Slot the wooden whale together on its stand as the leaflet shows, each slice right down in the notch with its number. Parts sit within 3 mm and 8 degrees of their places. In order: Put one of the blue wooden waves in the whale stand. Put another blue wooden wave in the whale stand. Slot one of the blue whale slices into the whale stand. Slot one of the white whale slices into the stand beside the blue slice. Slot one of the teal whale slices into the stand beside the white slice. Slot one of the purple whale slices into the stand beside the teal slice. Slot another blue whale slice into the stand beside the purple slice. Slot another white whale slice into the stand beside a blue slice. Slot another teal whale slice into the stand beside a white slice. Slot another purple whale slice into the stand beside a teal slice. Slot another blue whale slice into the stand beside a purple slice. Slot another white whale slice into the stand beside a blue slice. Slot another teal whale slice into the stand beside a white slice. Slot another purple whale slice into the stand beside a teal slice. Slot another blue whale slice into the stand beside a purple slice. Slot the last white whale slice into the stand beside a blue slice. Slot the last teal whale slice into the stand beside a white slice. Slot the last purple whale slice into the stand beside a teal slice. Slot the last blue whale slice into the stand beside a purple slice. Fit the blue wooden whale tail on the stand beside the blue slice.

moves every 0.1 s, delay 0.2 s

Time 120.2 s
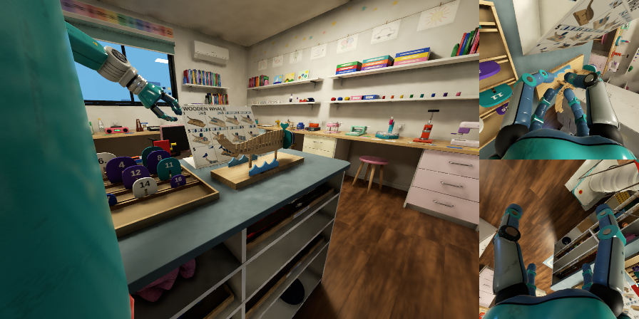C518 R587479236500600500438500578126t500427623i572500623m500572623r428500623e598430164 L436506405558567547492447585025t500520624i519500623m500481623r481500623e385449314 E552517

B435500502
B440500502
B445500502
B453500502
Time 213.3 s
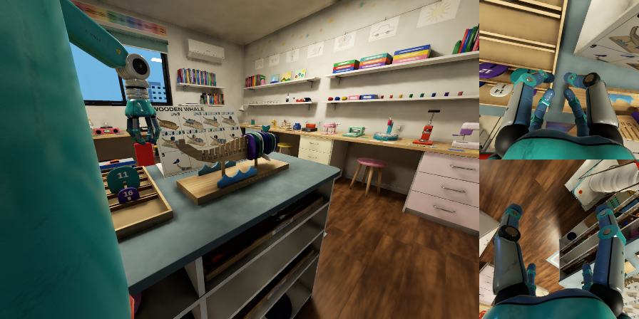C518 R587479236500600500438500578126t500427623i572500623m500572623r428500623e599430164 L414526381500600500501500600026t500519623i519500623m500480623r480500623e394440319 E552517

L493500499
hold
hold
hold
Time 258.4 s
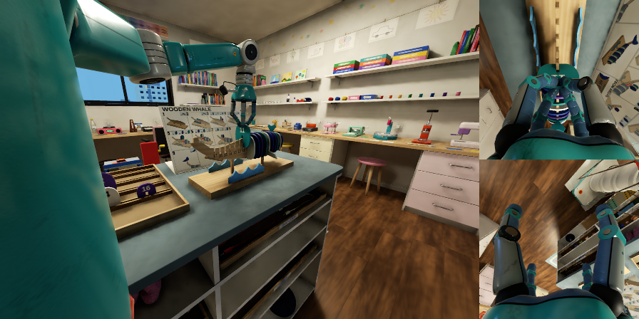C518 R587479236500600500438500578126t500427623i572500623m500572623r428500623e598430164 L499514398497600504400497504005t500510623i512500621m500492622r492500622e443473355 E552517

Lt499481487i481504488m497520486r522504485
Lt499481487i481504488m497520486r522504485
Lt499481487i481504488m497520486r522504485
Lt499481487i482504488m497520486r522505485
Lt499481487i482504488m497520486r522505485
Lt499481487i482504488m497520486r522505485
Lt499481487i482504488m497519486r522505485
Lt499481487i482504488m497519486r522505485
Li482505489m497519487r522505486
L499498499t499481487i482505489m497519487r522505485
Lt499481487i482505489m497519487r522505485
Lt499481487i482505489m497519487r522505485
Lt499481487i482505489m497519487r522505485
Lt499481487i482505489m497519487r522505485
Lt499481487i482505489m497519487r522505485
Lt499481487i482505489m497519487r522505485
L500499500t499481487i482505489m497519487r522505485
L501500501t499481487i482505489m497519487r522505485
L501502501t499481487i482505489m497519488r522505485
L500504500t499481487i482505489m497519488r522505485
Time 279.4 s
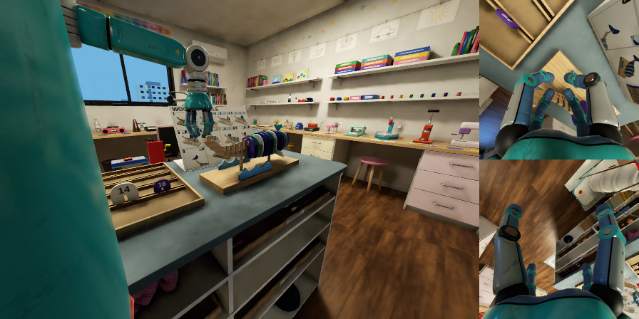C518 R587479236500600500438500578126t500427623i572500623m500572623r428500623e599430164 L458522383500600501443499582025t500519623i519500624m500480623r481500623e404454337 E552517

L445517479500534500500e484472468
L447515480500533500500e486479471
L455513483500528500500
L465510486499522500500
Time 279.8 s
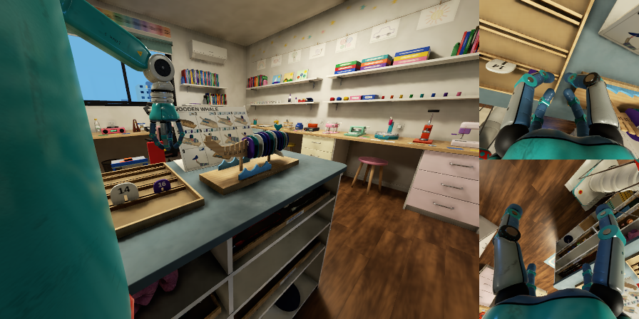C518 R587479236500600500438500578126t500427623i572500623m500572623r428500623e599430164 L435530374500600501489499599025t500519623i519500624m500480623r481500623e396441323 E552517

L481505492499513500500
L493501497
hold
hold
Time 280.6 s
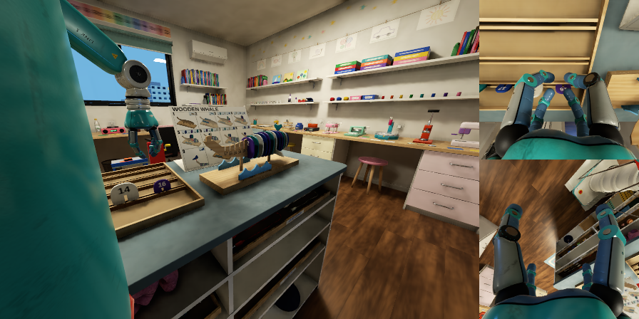C518 R587479236500600500438500578126t500427623i572500623m500572623r428500623e599430164 L425533370500600500510500599025t500519623i519500624m500480623r481500623e395439318 E552517

hold
hold
hold
B499500500
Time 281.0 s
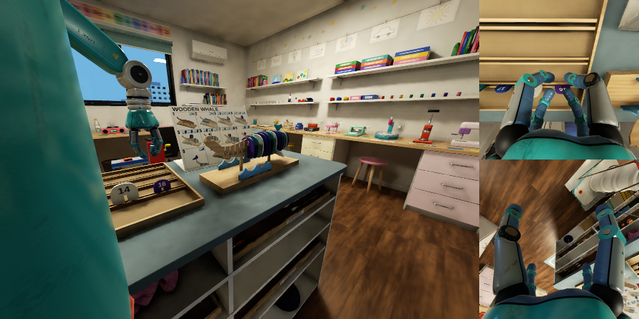C518 R587479236500600500438500578126t500427623i572500623m500572623r428500623e599430164 L425533370500600500510500599025t500519623i519500624m500480623r481500623e395439318 E552517

B493500500
B483500500
B474500500
B466500501
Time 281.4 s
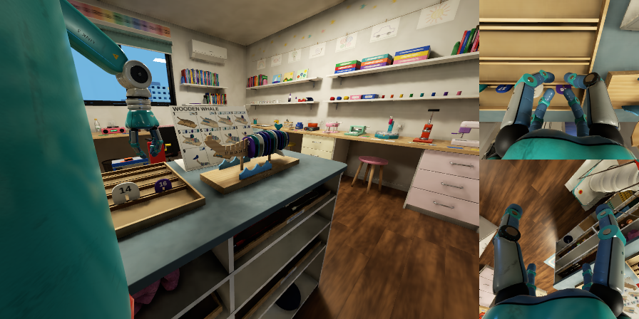C518 R587479236500600500438500578126t500427623i572500623m500572623r428500623e598430164 L425533370500600499510501599025t500519623i519500624m500480623r481500623e394439318 E552517

B458500501
L499499499 B451500501
B444500501
B439500501
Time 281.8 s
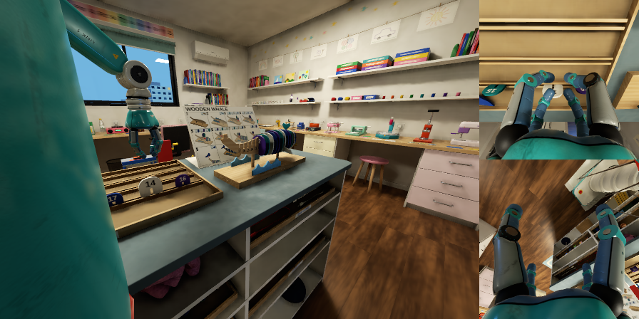C518 R587479236500600500438500578126t500427623i572500623m500572623r428500623e598430164 L425533370500600500510500599025t500519623i519500624m500480623r481500623e394439318 E552517

B435500501
B432500501
B430500501
B430500501
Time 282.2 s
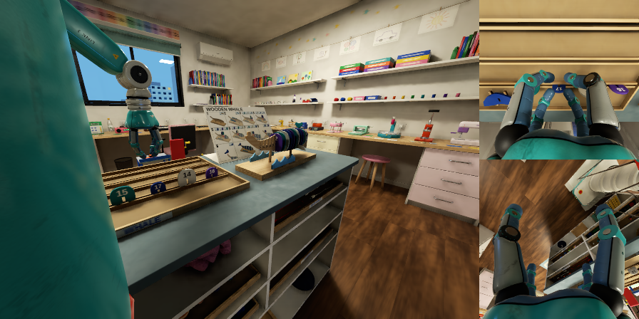C518 R587479236500600500438500578126t500427623i572500623m500572623r428500623e598430164 L425533370500600500510500599025t500519623i519500624m500480623r481500623e394439318 E552517

B430500501
B433499501
B436499501
B441500500
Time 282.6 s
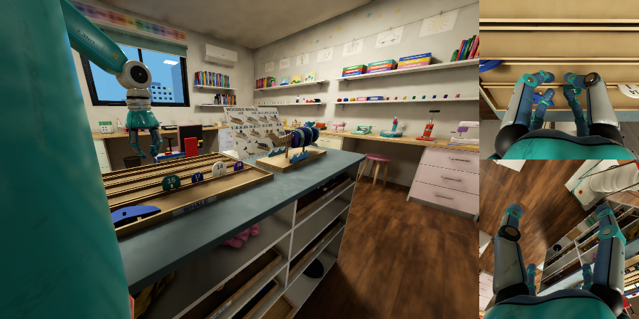C518 R587479236500600500438500578126t500427623i572500623m500572623r428500623e599430164 L425533370500600500510500599025t500519623i519500624m500480623r481500623e395439319 E552517

B446500499
B452500499
B461500499
B468500499
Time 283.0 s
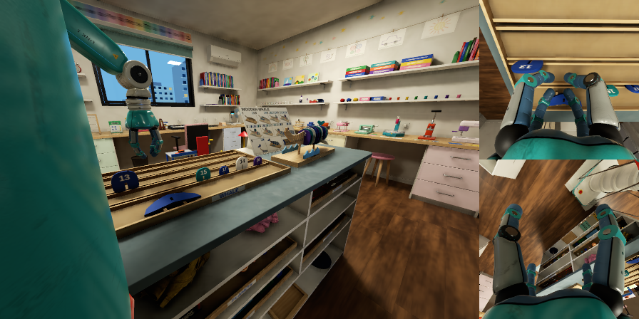C518 R587479236500600500438500578126t500427623i572500623m500572623r428500623e599430165 L425533370500600500510500599025t500519623i519500624m500480623r481500623e395439319 E552517

B477500499
B486500500
hold
hold
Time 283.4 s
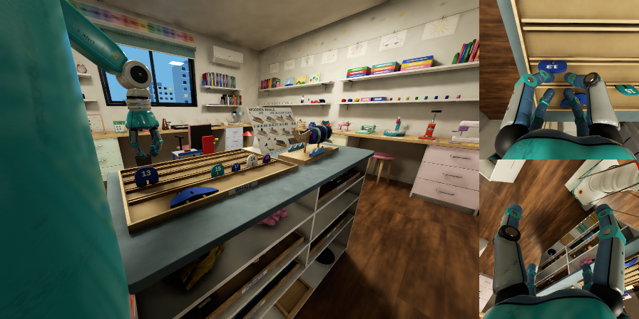C518 R587479236500600500438500578126t500427623i572500623m500572623r428500623e599430165 L425533370500600500510500599025t500519623i519500624m500480623r481500623e395439319 E552517

hold
hold
hold
hold
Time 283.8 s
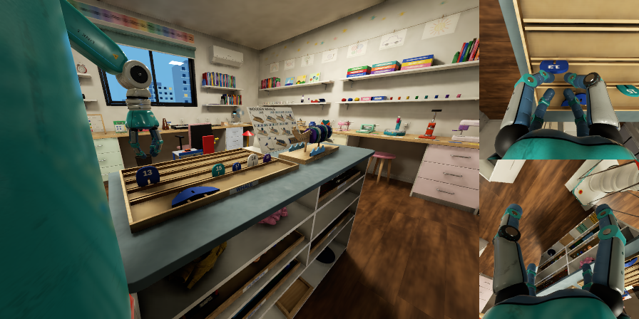C518 R587479236500600500438500578126t500427623i572500623m500572623r428500623e599430164 L425533370500600500510500599025t500519623i519500624m500480623r481500623e395439318 E552517

L497506499
L494514497
L493519496
L495519497t500497500i498500500m500503500r502500500
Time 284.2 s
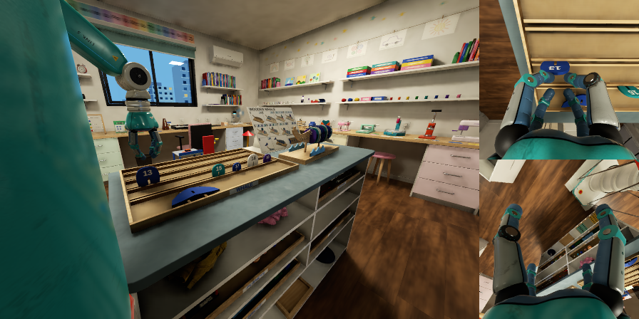C518 R587479236500600500438500578126t500427623i572500623m500572623r428500623e598430164 L424536369500600500510500599025t500519623i519500624m500480623r481500623e395439319 E552517

L498516498t500496498i493500497m500507497r506500498
L499511499t500498500i498500500m500502500r502500500
L499505499t500496498i493500497m500507497r506500497
L499501500t500500501i502500501m500499501r499500501
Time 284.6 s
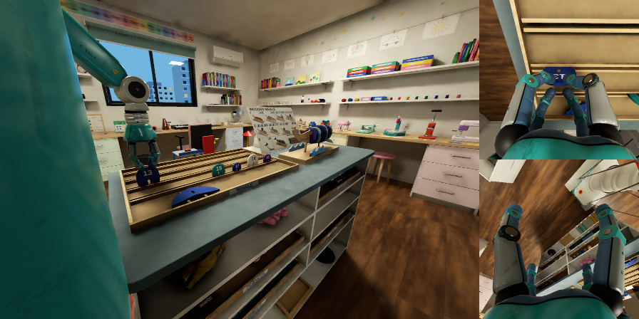C518 R587479236500600500438500578126t500427623i572500623m500572623r428500623e599430164 L423543368500600500510500599018t500516622i515500622m500485622r484500622e396442322 E552517

Lt500498499i495500498m500504498r504500498
Lt500499502i499500502m500501502r500500502
Lt500497501i497500501m500502501r502500501
Lt500497501i503500501m500502501
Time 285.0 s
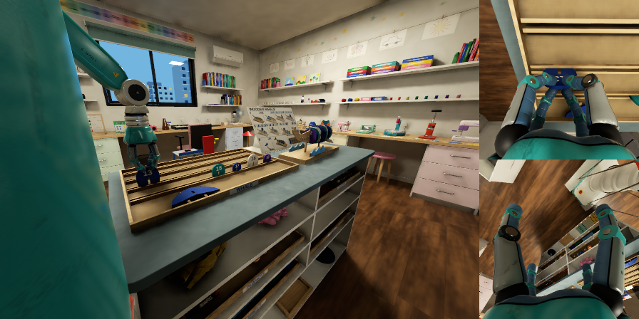C518 R587479236500600500438500578126t500427623i572500623m500572623r428500623e599430164 L423544369500600500510500599014t500514622i513500622m500487622r487500622e396442322 E552517

Lt500495500m500505500r504500500
Lt500495500m500499500r504500500
Lt500499500i499500500m500501500r501500500
Lt500493496i489500495m500511494r509500495
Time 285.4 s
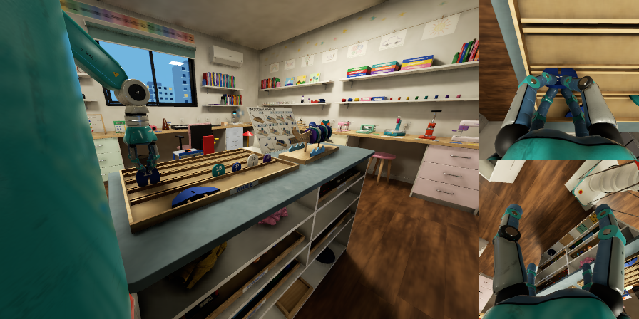C518 R587479236500600500438500578126t500427623i572500623m500572623r428500623e599430164 L423544369500600500510500599010t500511624i515500623m500487624r488500624e396442322 E552517

Lt500487491i480500489m500521487r518500488
Lt500482488i476500485m500525483r524500483
Li479500486m500523484
Lr522500485
Lt500484490
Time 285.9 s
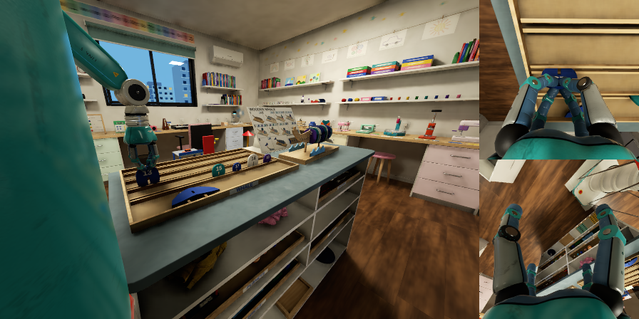C518 R587479236500600500438500578126t500427623i572500623m500572623r428500623e599430164 L423544369500600500510500599005t500509622i510500621m500491622r490500622e396442322 E552517

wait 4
L499499499
hold
hold
hold
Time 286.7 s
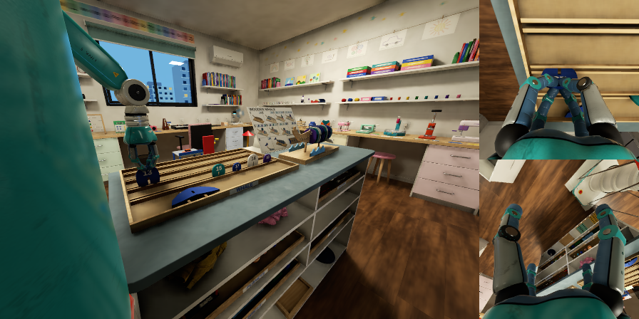C518 R587479236500600500438500578126t500427623i572500623m500572623r428500623e599430164 L423544368500600500510500599005t500509622i510500621m500491622r490500622e396442322 E552517

L500488500
L502477501
L512468504500499500500
L523464509500495500500
